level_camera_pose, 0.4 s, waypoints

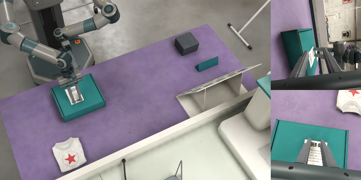R -292 1586 972, 19 91 -38, -89 0 -45, 30. L -313 1547 1161, 44 17 -88, 8 -98 -16, 46. Base. Camera 1669, 2 84 55, 100 -2 0
R427897493519591462411500455030 L422887540544517412508402484046 B500500500

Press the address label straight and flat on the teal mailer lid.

L436883552544518412508402484053
